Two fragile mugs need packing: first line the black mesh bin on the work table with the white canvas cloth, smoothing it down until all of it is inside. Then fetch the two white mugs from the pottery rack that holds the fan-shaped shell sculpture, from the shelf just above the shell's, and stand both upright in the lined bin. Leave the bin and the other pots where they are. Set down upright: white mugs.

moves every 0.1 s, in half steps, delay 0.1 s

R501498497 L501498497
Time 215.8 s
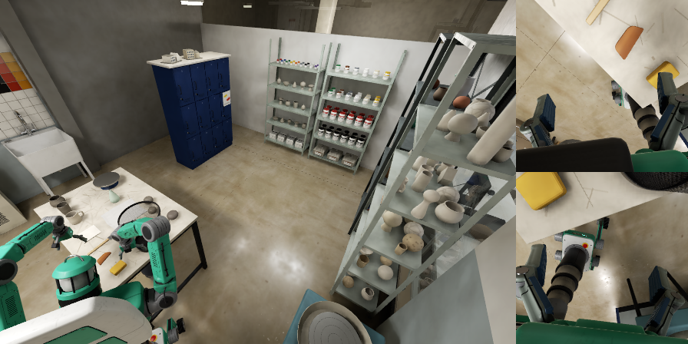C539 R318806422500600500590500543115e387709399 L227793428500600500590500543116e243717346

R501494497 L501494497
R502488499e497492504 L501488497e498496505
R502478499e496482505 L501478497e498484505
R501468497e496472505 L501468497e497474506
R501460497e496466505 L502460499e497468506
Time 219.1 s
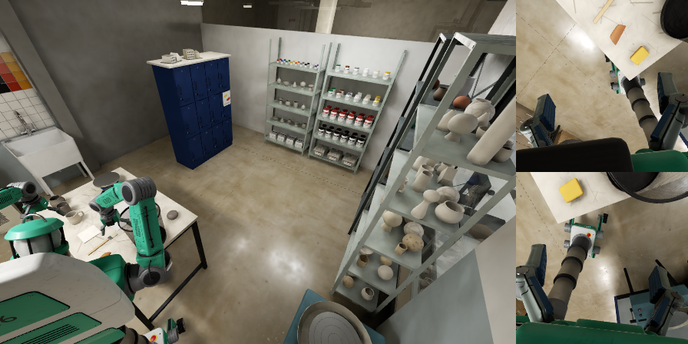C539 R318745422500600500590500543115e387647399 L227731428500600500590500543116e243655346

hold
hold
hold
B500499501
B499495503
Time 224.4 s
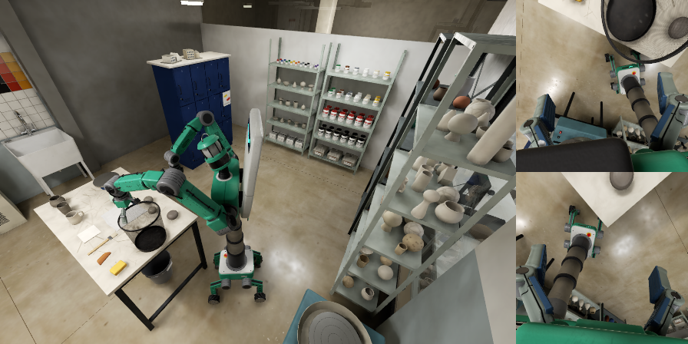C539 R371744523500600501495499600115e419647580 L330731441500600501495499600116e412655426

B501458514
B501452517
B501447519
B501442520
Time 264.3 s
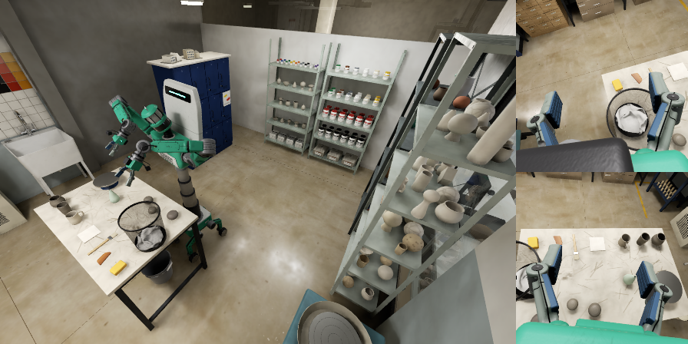C539 R261695542441562448433500575092e244648640 L327687461452562438421500562103e432668522

B445499526
B438499530
B435499532
B434499532
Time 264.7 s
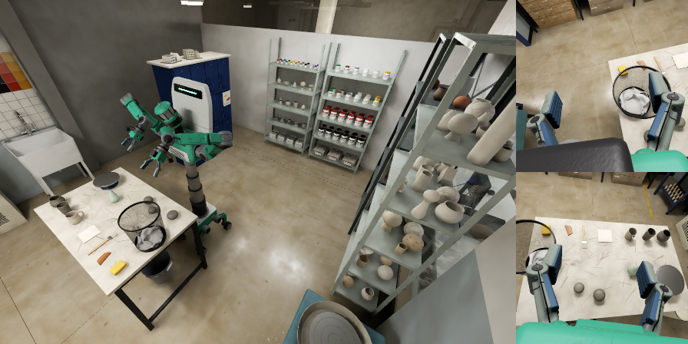C539 R284694556446561443428500569092e257648651 L357686480456562434417500555103e453668547

B437499530
B442499528
B450499524
B459500520
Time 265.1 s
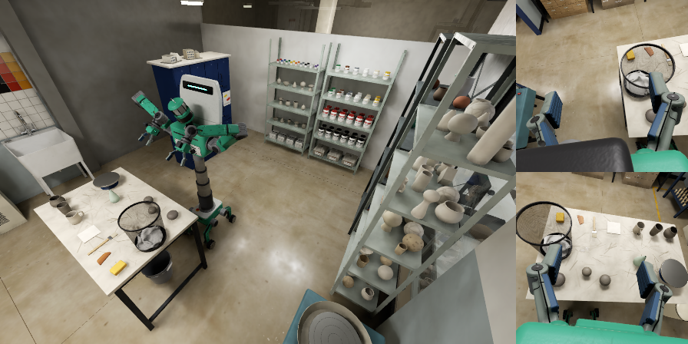C539 R306694573451561438422500562092e270648665 L385686504462561431412500548103e475668578

B471500514
B485500508
B496501504
B502504504
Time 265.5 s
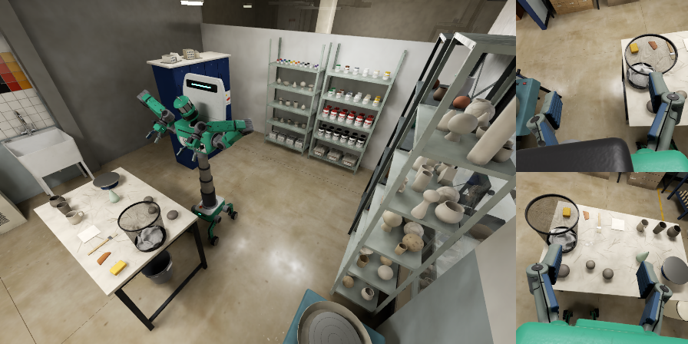C539 R314694580453561436420500560092e277649672 L395686514465561429411500545103e484668594

B505509508
B508514513
B510519518
B511524522
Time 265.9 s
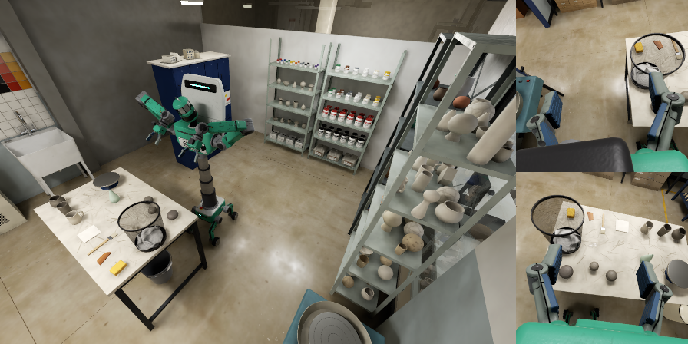C539 R317694574455562435418501557092e280649666 L401686511467562428409500542103e489668594

B513528527
B515532531
B517536536
B519541540
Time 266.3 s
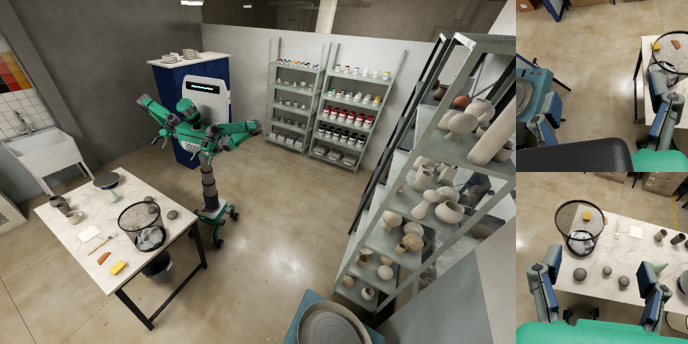C539 R336694559461562432414500550092e289648649 L424686503473562426406500534103e504668594

B521544543
B522548547
B523552550
B524556554
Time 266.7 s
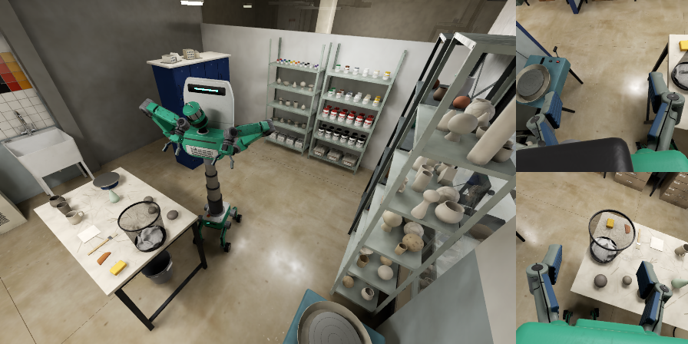C539 R365694539470562427408500538092e306648623 L460686495483562423402500522103e526668595

B526558556
B527560559
B528563561
B528565563
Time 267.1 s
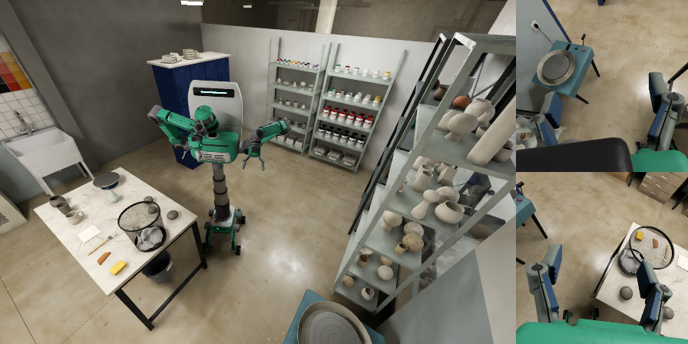C539 R406694519483562423403500522092e333648593 L508686492496562421400500505103e555668602

B529567565
B529568566
B530570567
B530571568
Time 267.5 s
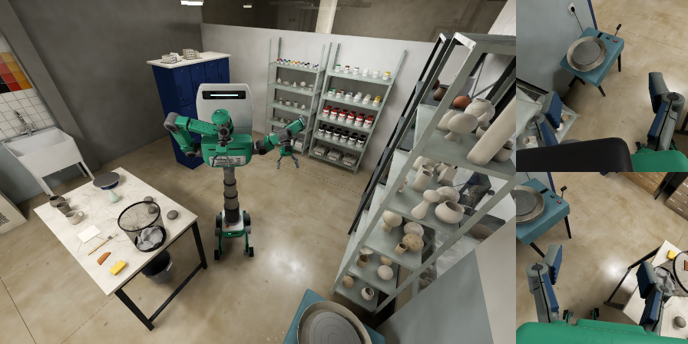C539 R456694506498562421400500503092e370648564 L561686498511562422401500486103e586668615

B530571568
B530571568
B530570568
B530570568
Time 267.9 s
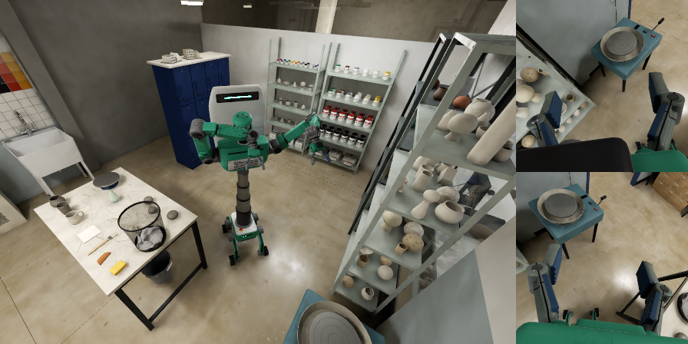C539 R511694502513562422401500483092e414648542 L616686515527562426406500466103e616668635

B530568566
B529567565
B528566564
B527564562
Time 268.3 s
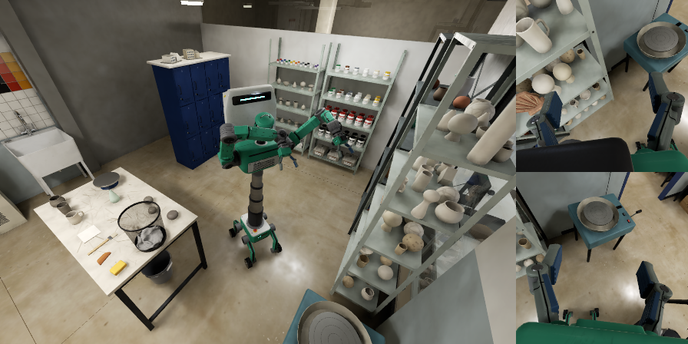C539 R564694509528562426407500464092e461648529 L664687543540562432414500449103e641668660

B527561559
B526558557
B525555554
B523552550
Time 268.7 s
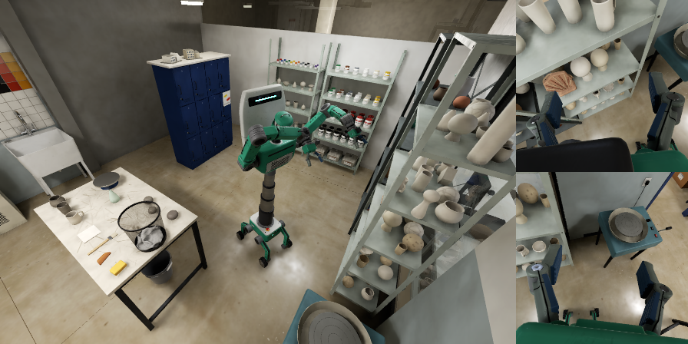C539 R609694524540562432414500449092e504648526 L701687574551562440424500435103e658668686

B522549548
B521545544
B519541540
B517538537
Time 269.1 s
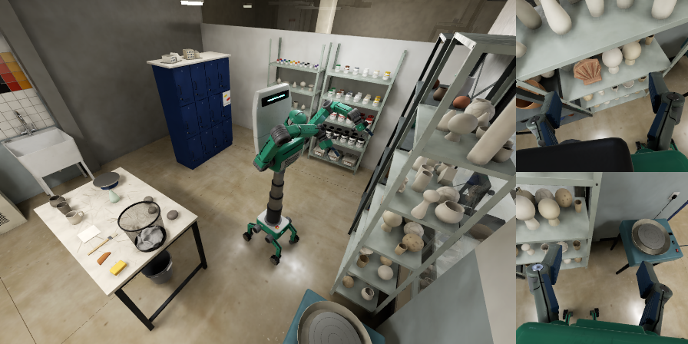C539 R642694541549561438422500438092e539648528 L726686603559562448434500425103e669668709

B515533533
B513528528
B512524523
B510520519
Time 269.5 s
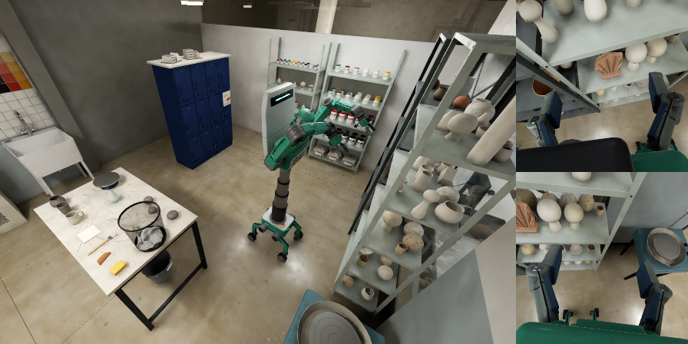C539 R662694555555561443428500431092e562648533 L741686625564562454441500419103e674667725

B507514515
B504510510
hold
hold
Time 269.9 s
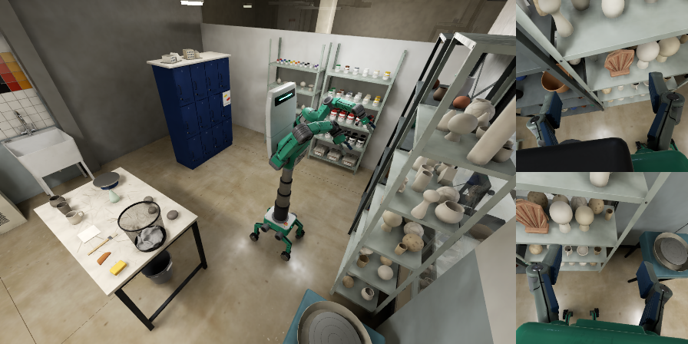C539 R671694561557561445431500428092e573648536 L746686634565562456445500417103e676667733

hold
hold
hold
hold
